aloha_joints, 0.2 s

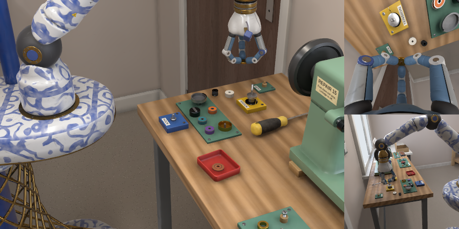R joints 11 39 28 79 -19 66 -124, 594 65 99, 1 0 -100, -81 59 -1, 15, tips 0 -16 133, 13 8 133, -13 8 133. Torso joints 499. Base. Camera 306 -1210 738, 6 85 -53, 100 -8 -3
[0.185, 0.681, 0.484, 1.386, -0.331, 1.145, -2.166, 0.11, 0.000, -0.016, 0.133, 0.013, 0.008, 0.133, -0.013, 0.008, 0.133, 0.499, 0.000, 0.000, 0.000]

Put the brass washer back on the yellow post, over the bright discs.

[0.241, 0.689, 0.521, 1.377, -0.354, 1.160, -2.354, 0.00, 0.000, -0.014, 0.132, 0.009, 0.006, 0.130, -0.008, 0.005, 0.130, 0.499, 0.000, 0.000, 0.000]
